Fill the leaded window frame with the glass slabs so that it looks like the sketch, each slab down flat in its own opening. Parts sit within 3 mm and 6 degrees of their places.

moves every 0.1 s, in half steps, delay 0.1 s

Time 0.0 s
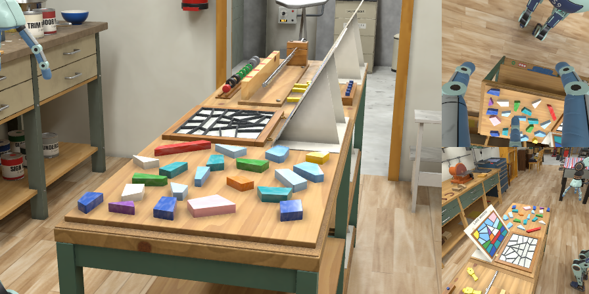C517 R392564587501600499550500587142t500418647i571541647m429541647e330461633

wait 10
B504501503
B514505510
B526509521
B539514530
B548518537
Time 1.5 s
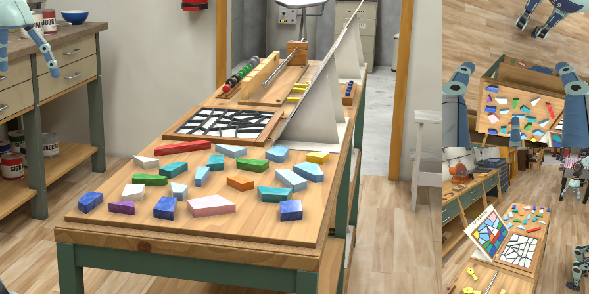C517 R402563589501600499546500589142t500418647i571541647m429541647e341461632

B555521542
B557521545
B557521545
B551519540
B544517535
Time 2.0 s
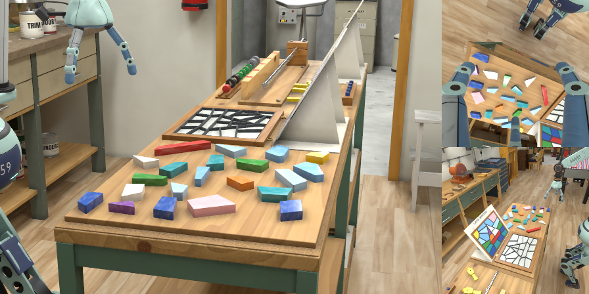C517 R441564598500600499531500595142t500418647i571541647m429541647e374461631

B534513527
B522508518
B509503508
hold
hold
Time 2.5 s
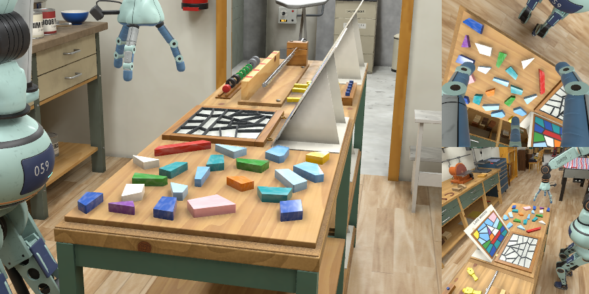C517 R458564605500600499524501597142t500418647i571541647m429541647e386462632

hold
hold
hold
hold
hold
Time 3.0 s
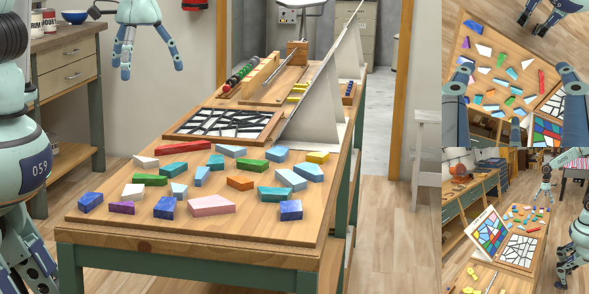C517 R457564605501600499524500597142t500418647i571541647m429541647e385461632

R500504498t500511500i491495500m509495500
R501510496500498500500t500512500i490494500m510494500
R501514496500496500500t500511500i491495500m509495500
R499516496500494500500t500507499i491495499m509495499
R501520494500494500500t500506500i491495500m509495500
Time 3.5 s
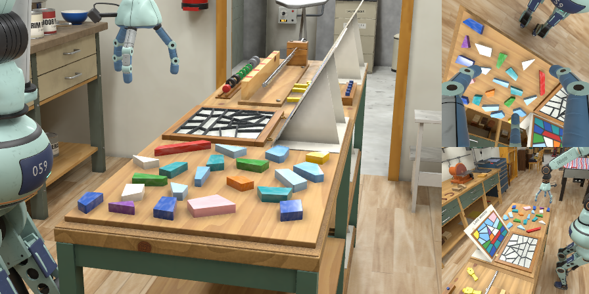C517 R457566604501600500522500598123t500431647i560535647m440535647e387462631

R500524492500494500500t500505500i491495500m509495500
R500526490500492500500t500506500i490494500m510494500
R502530489500490500500t500507500i490494500m510494500
R500534488500488500500t500508500i490494500m510494500
R499536486500486500500t500508500i490494498m510494498
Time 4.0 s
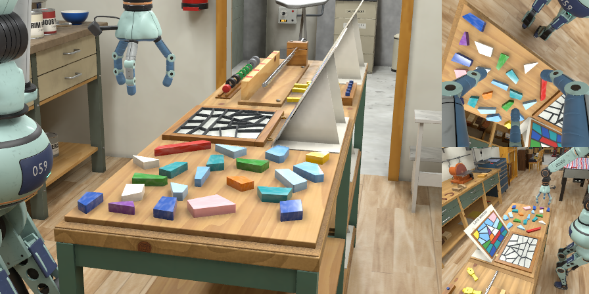C517 R457573601500600500514500599094t500441647i546526647m454526647e392463629

R501538485500484498500t500508500i490494494m510494494
R502540487500484498500t500508500i490494491m510494491
R501540485498484500500t500508500i489494488m511494488
R501540485498484500500t500511494i496498494m504498494
R499540486500484500500t500512491i497498495m503498495
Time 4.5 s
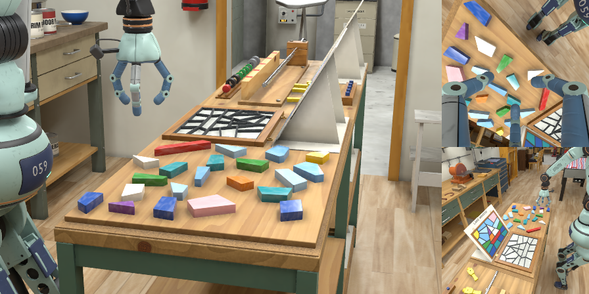C517 R458584597500600499499501600060t500453647i529517636m471517636e399465625

R499540486500484500500t500512489i498499498m502499498
R501540485500482500500t500511493i497498498m503498498
R501540485500482500500t500511499i489494494m511494494
R502540487500484498500t500499501i499500500m501500500
R500538488500486498500t500498497
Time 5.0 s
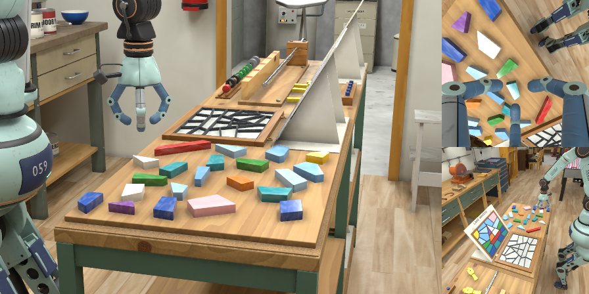C517 R458595593500600500483500599037t500472636i522513631m478513631e408469620

R500538488500486500500t500499496i503501501m497501501
R500534490500486500500t500505497i492495496m508495496
R500532492498488498500t500501499i501500500m499500500
R501530494498490500500i503502501m497502501
R499528494500492500500
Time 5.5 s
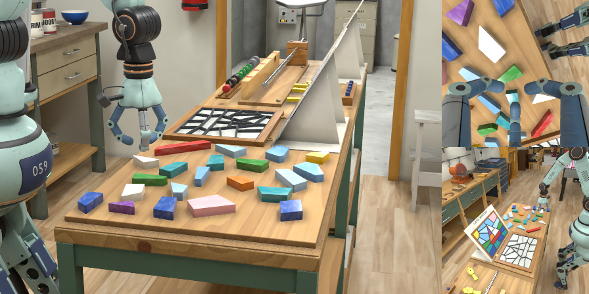C517 R458605591501600499471501596036t500472633i522512631m478512631e414473616

R501524494500492500500
R499522494500494500500
R501520496500494498500
R501516496500496498500
R499514496500496500500
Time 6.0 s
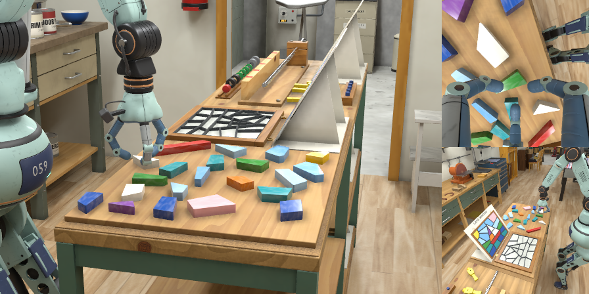C517 R459611589501600500464501593044t500470633i526515632m474515632e418476613

R500512498
R500508500
R500504500
R500504500
hold
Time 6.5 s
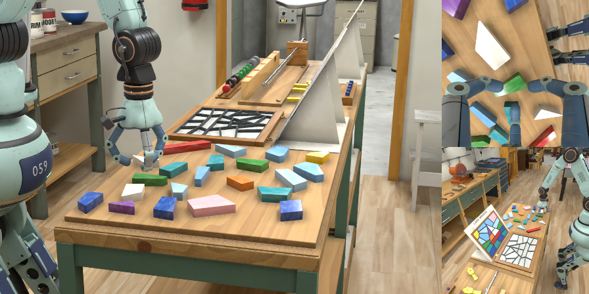C517 R459613589501600500463501593044t500470633i526515632m474515632e420478612

hold
hold
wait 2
R500520502500498500500
R498540502
R500538502
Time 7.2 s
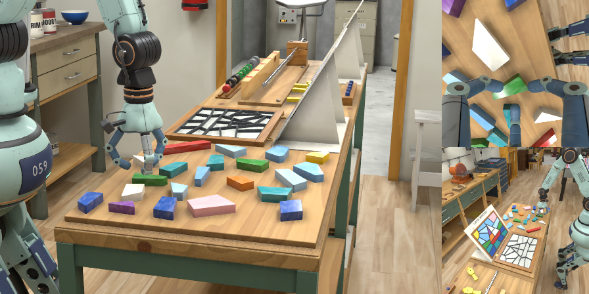C517 R458618589501600500462500593044t500470633i526515632m474515632e423480611

R500524500
R498514500
R500510500
hold
R500502500
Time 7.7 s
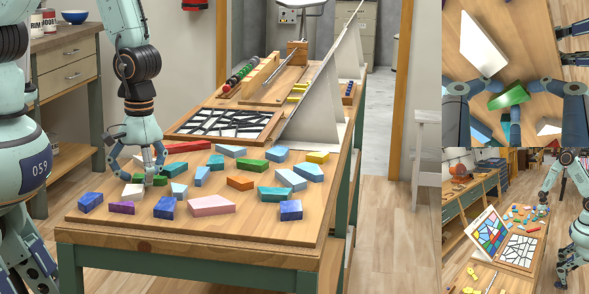C517 R459622589501600500462501593044t500470633i526515632m474515632e425482609

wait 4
R500502500
R500504500
R500506500t500499500
R500506500
R500504500
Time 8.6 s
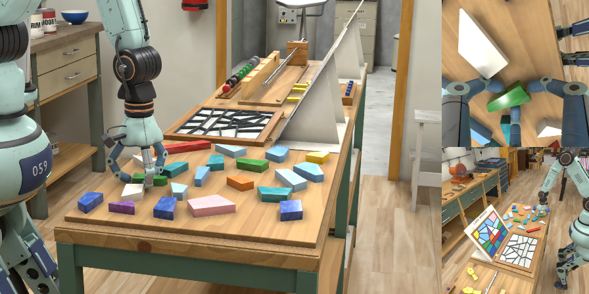C517 R459623589501600500462501593044t500470633i526515632m474515632e426483609

R500504500
R500504500m500500501
R500500500t500499500
Rt500501500i497498499m503498499
Rt500504498i494496497m506496497
Rt500505498i492496497m508496496
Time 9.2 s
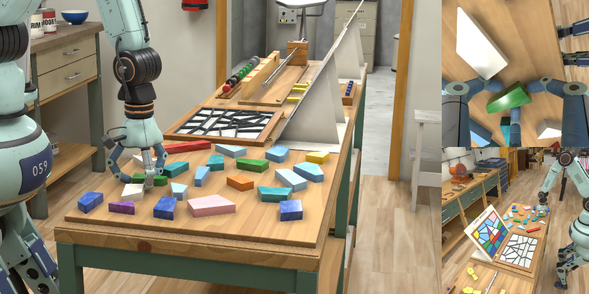C517 R459623589501600500462501593040t500470632i524514631m476514631e426483609

Rt500506498i494497498
hold
Rt500502500i498499500m502499500
R498496500t500498502i503501503m497501503
R498490500
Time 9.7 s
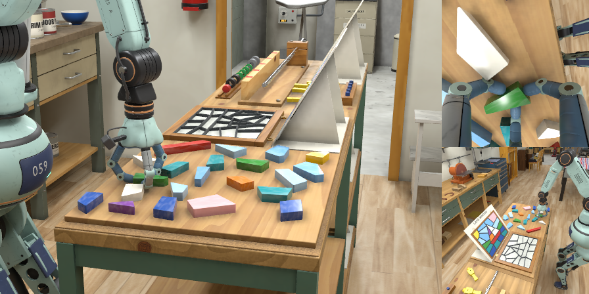C517 R458623589501600500462501593032t500474631i520512631m480512630e426483609

R500488500
R500490500t500498501i504503501m496502501
R500494500t500497500i504503500m496503500
hold
Rm498501500
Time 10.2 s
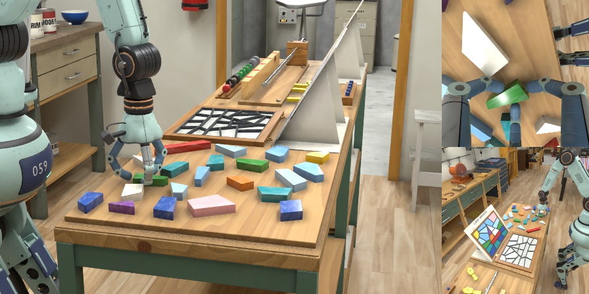C517 R458621589501600500462501593043t500470633i525515633m475515632e424482610

hold
Rt500502500i496497500m504497500
Rt500503500m504498500
Rt500505500i496498500m504498500
Rt500505500i495498500m504498500
Rt500504500i496498500m504498500
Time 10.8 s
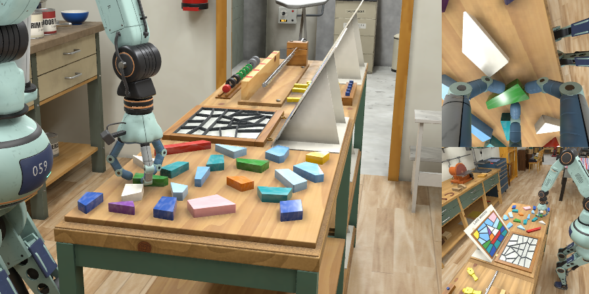C517 R458621589501600500462501593034t500474633i521512633m479512632e425482610

Rt500503500i496497500m504498500
Rt500499500i500499500m500499500
Rt500503498i494497497m505497497
Rt500507496i489494493m510494493
Rt500510494i486492490m514492490
Ri487493491m513492491
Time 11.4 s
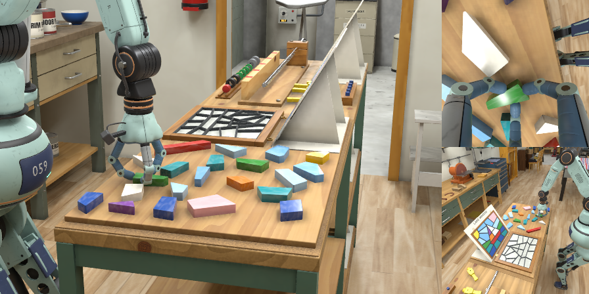C517 R458621589501600500462501593029t500476632i518510632m480512632e424482610

Ri488493492
hold
hold
R505478507500504500500
R513458522500508500500
R523450553500518500500
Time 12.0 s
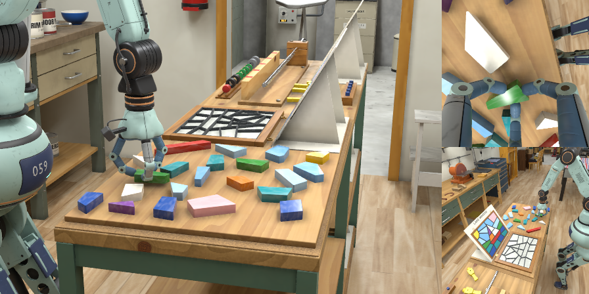C517 R460617591501600500465501594029t500476632i518510632m480512632e422479612

R531452586500526502500
R537460607500532502500
R539468615500538500500
R540472619502542500500i489494493m513491491
R543472622502544500500
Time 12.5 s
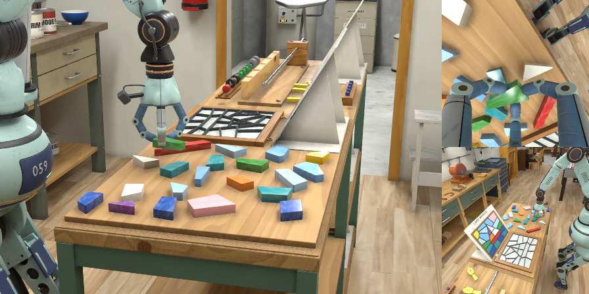C517 R469606619501600499497501600029t500476632i518510632m480512632e419474627

R544474620502544500500
R542476620502546500500
R543482622502548500500
R543490624502548500500
R545498626502548500500
